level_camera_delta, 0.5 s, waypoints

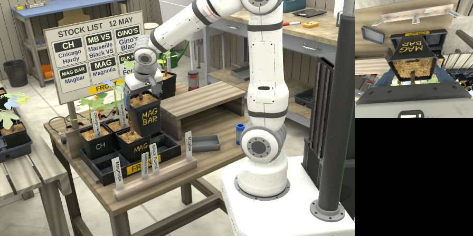R -154 536 1197, -19 89 41, -86 5 -51, 99. Base. Camera 822, -3 45 89, 100 7 0

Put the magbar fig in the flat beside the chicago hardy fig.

R384527463500496500495 B500500500
